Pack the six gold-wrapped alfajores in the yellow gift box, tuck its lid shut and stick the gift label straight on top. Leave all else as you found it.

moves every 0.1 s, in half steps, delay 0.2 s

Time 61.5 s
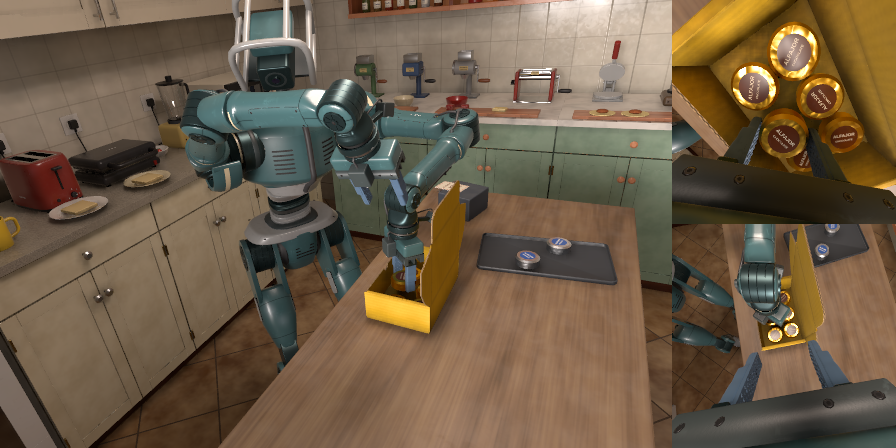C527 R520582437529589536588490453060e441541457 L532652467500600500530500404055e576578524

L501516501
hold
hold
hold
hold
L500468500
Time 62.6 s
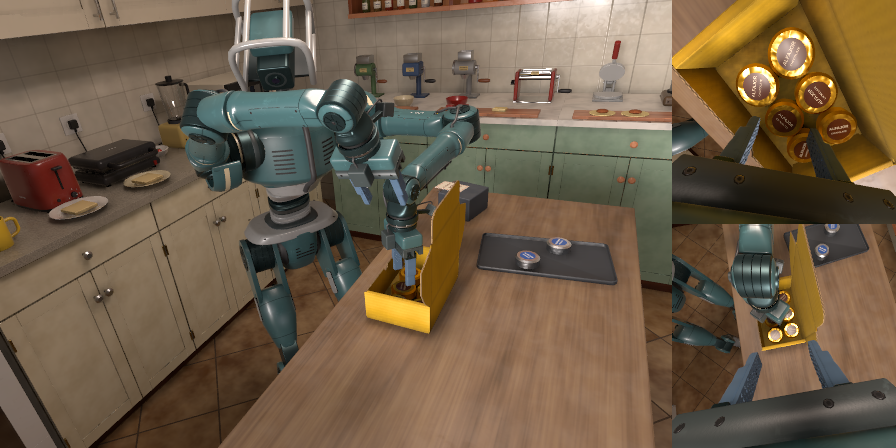C527 R520582437529589536588490453060e441541457 L532643467500600499526499403060e576575525

L503474503497534489500
L504480501497534489503
L504480501498536490500
L504482501498536490500
L503484503495534490500e499478504
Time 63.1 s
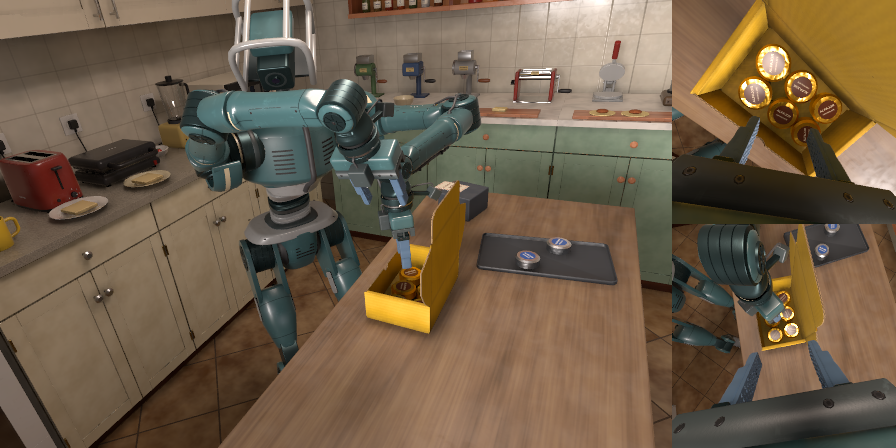C527 R520582437529589536588490453060e441541457 L533633467509599495498496400064e576569526

L503484503495534490500e500480506
L501484501498536490500
L503486500498536490500
L503486500497534489500
L503486500495534490500
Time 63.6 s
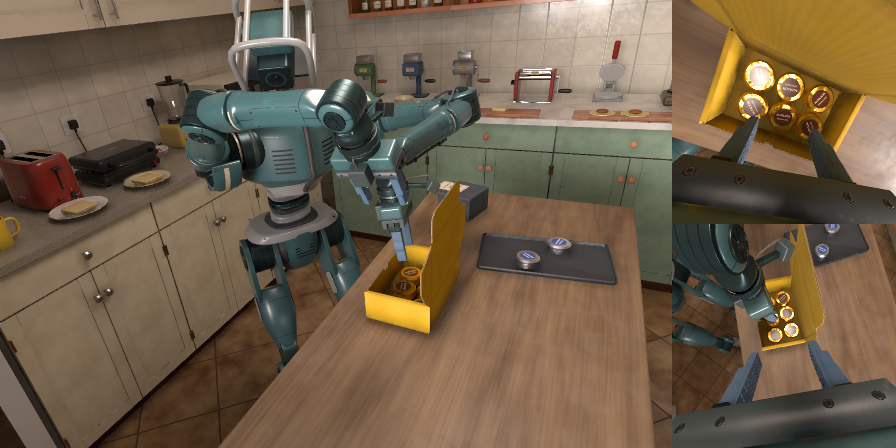C527 R520582437529589536588490453060e441541457 L533629468515598489466495406063e576564527

L501486501497534492500
L501486501497536492500
L501486501497536489500
L503486500497536489503
L501486501497534489500
